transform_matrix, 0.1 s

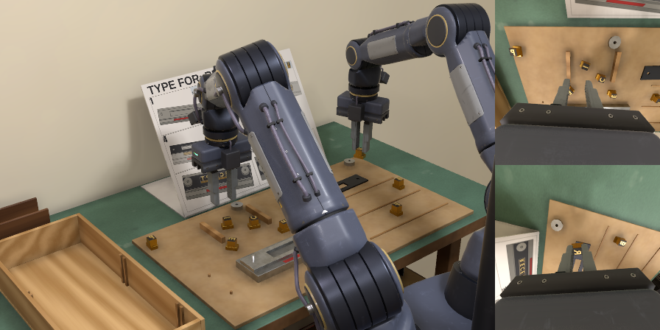R 582 -336 85, 0 0 -100, -94 -34 0, 15. L 560 73 98, 0 0 -100, -8 -100 0, 28. Base. Camera -537 820 803, 73 -53 -43, -60 -80 -2
right matrix: 0.344 -0.939 0.001 0.582 -0.939 -0.344 0.001 -0.336 -0.001 -0.001 -1.000 0.085; gripper: 0.015
left matrix: 0.997 -0.079 -0.001 0.560 -0.079 -0.997 0.003 0.073 -0.001 -0.003 -1.000 0.098; gripper: 0.028
base: 0.000 0.000 0.000

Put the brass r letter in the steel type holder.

right matrix: 0.715 -0.699 -0.001 0.554 -0.699 -0.715 0.002 -0.286 -0.002 -0.001 -1.000 0.092; gripper: 0.007
left matrix: 0.997 -0.079 -0.001 0.560 -0.079 -0.997 0.003 0.073 -0.001 -0.002 -1.000 0.098
